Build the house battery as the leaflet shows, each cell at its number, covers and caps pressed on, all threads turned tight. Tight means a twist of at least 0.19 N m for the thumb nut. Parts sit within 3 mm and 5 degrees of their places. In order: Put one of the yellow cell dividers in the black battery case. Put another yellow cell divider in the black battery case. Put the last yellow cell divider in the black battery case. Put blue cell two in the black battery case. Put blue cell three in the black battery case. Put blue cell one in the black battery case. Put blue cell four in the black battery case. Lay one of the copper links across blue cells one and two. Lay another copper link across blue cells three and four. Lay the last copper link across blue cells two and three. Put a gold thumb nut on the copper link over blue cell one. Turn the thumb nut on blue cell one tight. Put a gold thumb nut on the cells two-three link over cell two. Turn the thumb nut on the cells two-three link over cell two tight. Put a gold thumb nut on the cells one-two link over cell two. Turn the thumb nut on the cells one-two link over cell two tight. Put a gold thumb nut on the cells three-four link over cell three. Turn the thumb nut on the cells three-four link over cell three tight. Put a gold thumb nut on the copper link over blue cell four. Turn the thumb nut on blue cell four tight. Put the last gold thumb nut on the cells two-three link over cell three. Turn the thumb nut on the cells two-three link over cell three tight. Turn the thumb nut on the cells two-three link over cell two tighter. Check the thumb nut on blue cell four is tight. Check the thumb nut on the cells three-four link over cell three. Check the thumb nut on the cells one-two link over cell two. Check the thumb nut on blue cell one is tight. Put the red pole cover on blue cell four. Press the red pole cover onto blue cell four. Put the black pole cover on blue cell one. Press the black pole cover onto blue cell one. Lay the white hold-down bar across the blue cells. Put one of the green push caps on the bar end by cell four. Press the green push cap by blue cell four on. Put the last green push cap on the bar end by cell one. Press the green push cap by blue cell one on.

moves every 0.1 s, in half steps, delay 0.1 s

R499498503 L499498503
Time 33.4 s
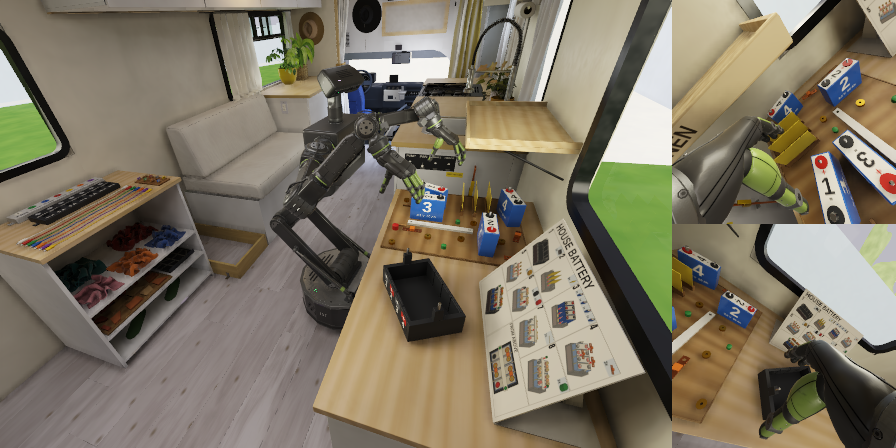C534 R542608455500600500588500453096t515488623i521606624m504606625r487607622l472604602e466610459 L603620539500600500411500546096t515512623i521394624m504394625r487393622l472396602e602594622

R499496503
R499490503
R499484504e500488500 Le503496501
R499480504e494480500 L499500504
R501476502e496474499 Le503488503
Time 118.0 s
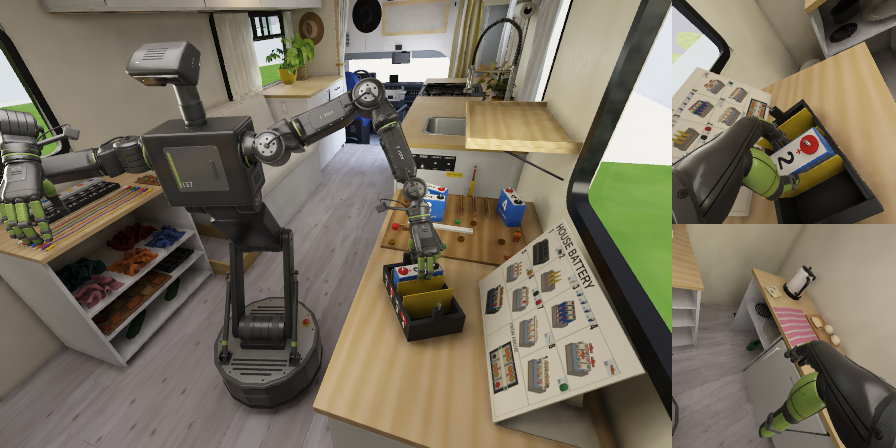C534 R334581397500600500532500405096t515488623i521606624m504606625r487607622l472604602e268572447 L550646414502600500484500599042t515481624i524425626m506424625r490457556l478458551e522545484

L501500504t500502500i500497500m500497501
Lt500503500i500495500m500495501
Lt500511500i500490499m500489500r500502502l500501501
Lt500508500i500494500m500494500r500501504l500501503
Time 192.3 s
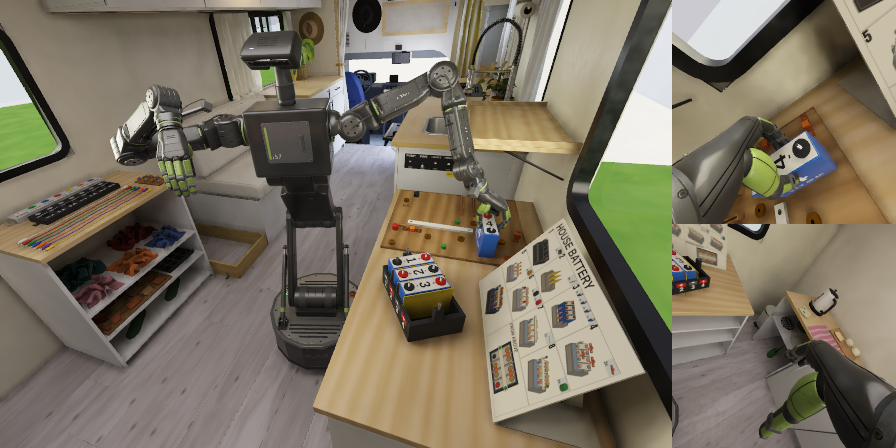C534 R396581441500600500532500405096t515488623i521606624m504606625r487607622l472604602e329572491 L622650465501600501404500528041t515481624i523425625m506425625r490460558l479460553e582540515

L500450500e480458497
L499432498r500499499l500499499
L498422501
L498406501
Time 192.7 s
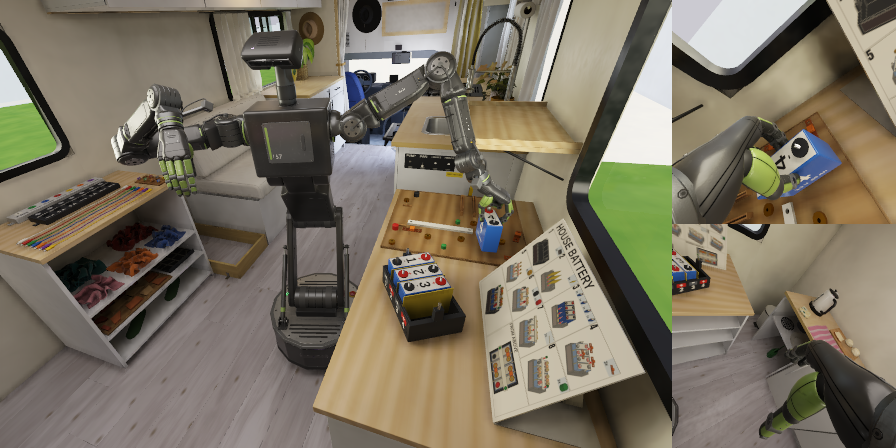C534 R396581441499600500532500405096t515488623i521606624m504606625r487607622l472604602e329572491 L623641465501600500404501527041t516481625i522425625m506425625r490459557l478459552e579534515

L498400501t504450477r499499499l500499499
L498404501e444434486
L496414501e453450500
L498422501e470468524
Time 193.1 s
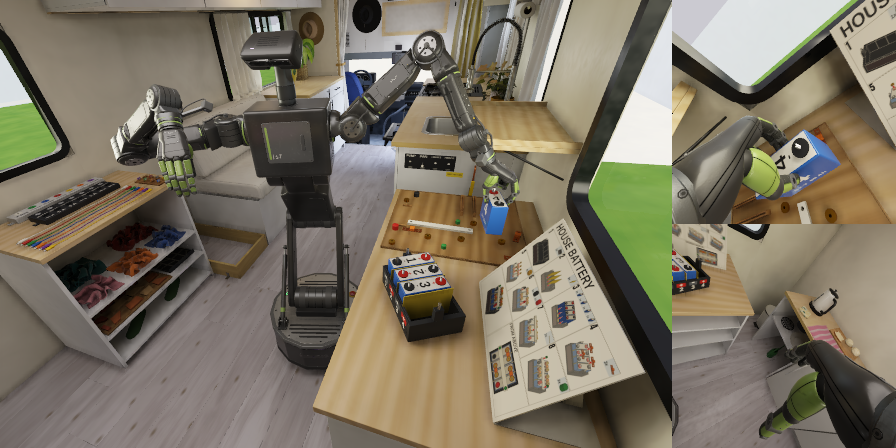C534 R396581441500600500532500405096t515488623i521606624m504606625r487607622l472604602e329572491 L623623465501600501404501527041t516481625i522425625m506425625r490458556l478458551e569520515

L498432501e484484538
L497446503e492494537
L497458503e496498531
L496470501500502500500
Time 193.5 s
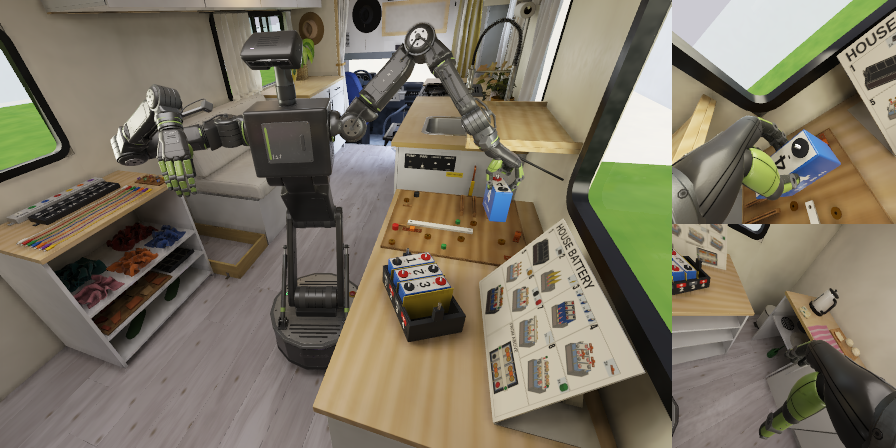C534 R396581441500600500532500405096t515488623i521606624m504606625r487607622l472604602e329572491 L623611465501600500404501527041t516481625i522425625m506425625r490458556l478458551e565515521

L497480499
hold
hold
L496490501
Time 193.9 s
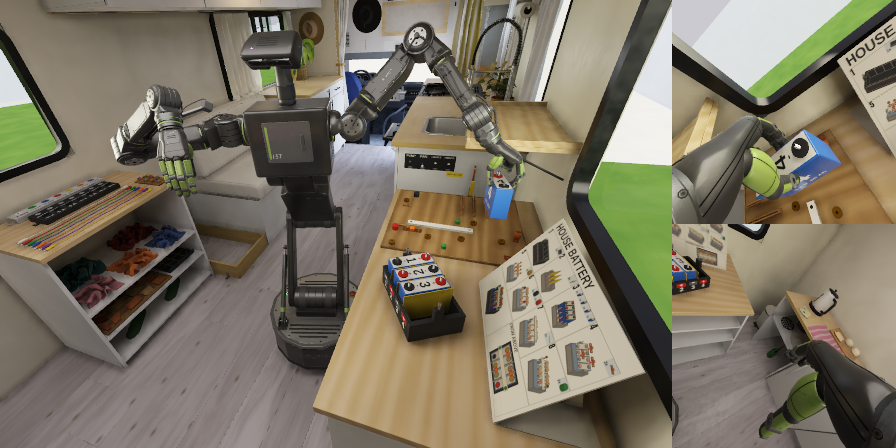C534 R396581441500600500532500405096t515488623i521606624m504606625r487607622l472604602e329572491 L623609465501600500404501528041t516481625i522425625m506425625r490458556l478458551e565515524

hold
hold
L494488502t503450477r500499499
hold
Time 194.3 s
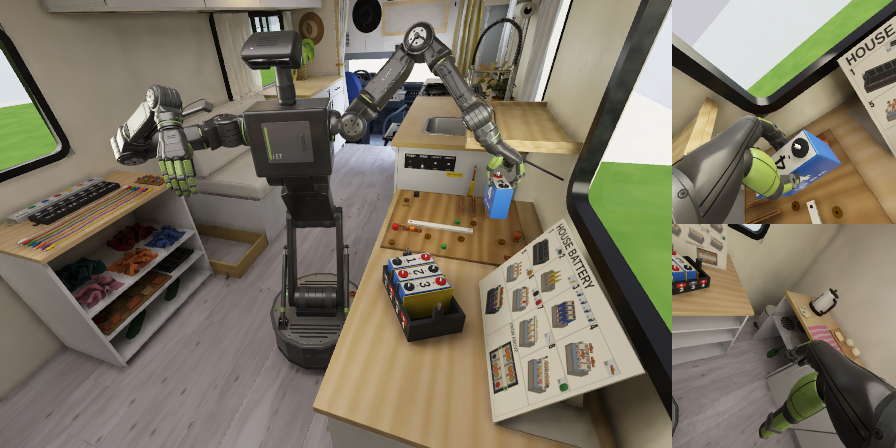C534 R396581441500600500532500405096t515488623i521606624m504606625r487607622l472604602e329572491 L623609465501600500404501528041t515481625i522425625m506425625r490458556l478458551e564515524

hold
hold
B502499499
B507495496
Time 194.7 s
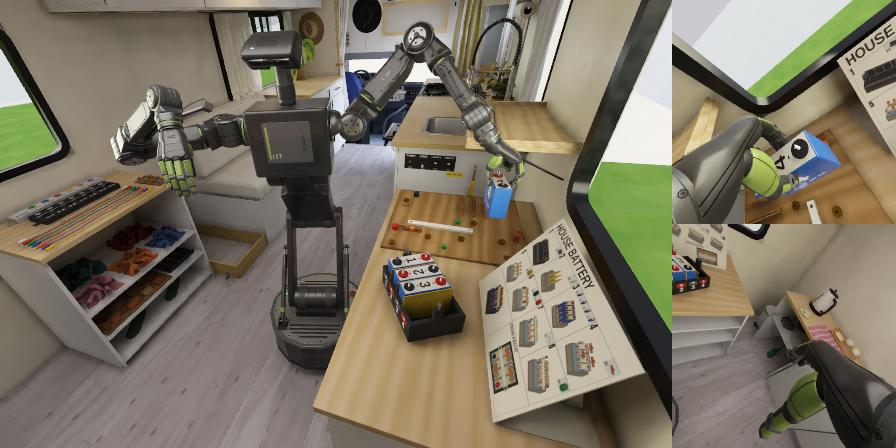C534 R396581441500600500532500405096t515488623i521606624m504606625r487607622l472604602e329572491 L623609465501600500404501528041t514481624i522425625m506425626r490457556l478458551e564515524

B516489493
B524483489
B532477485
B539472481
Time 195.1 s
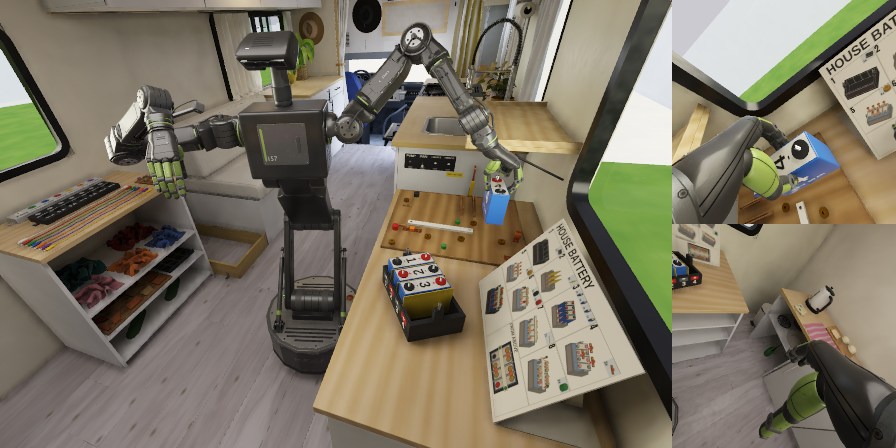C534 R389580436499600500529500404096t515488623i521606624m504606625r487607622l472604602e323572489 L616609454501600500405501530041t513481624i522425625m506425625r490457556l478458551e559515516

B544468479
B548465477
B551463475
Lt507450477 B553461474
